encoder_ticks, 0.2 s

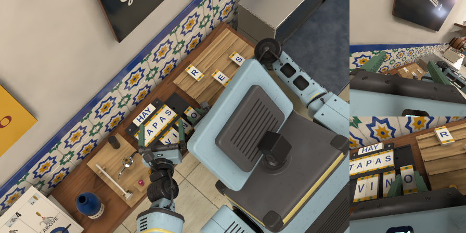R joints 112 17 -104 120 -149 94 108, 500 -26 31, 77 -1 -64, 0 -100 1, 34. L joints 35 128 19 139 0 -7 -38, 429 152 405, 72 -68 -12, -68 -73 10, 110. Torso joints 407. Base. Camera -101 394 1887, 33 -18 -93, -72 -69 -12
3327,2243,865,3418,348,3123,3274,34,2442,3500,2268,3635,2046,1969,1615,110,407,0,0,2048

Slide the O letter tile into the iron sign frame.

3325,2248,877,3411,378,3112,3259,24,2441,3500,2269,3635,2046,1968,1615,110,407,0,0,2048
